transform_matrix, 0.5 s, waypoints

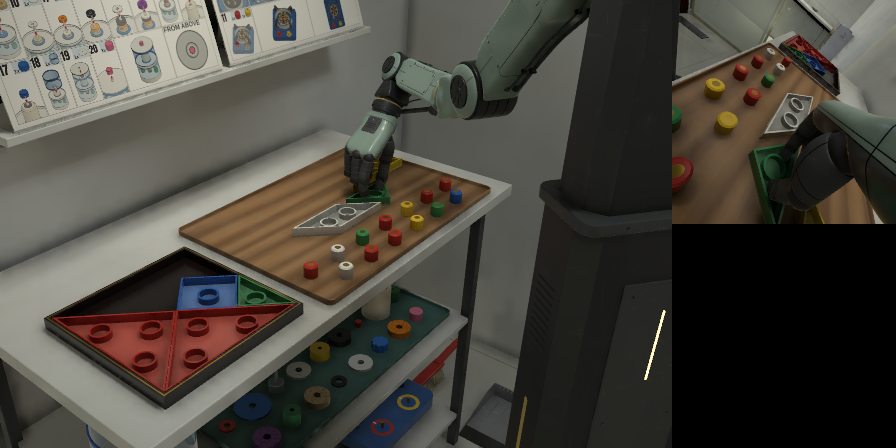R 572 152 27, 0 0 -100, -62 79 0, 17, tips 19 31 149, 20 81 150, 8 53 90, -13 49 80. Base. Camera -795 565 718, 85 -21 -48, -23 -97 1
matrix: -0.787 -0.617 0.000 0.572 -0.617 0.787 0.002 0.152 -0.001 0.002 -1.000 0.027; gripper: 0.017; thumb: 0.019 0.031 0.149; index: 0.020 0.081 0.150; middle: 0.008 0.053 0.090; ring: -0.013 0.049 0.080
base: 0.000 0.000 0.000

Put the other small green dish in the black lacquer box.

matrix: -0.787 -0.617 0.002 0.571 -0.617 0.787 -0.001 0.151 -0.001 -0.002 -1.000 0.038; gripper: 0.000; thumb: 0.020 0.043 0.146; index: 0.022 0.070 0.148; middle: 0.008 0.052 0.083; ring: -0.013 0.049 0.074
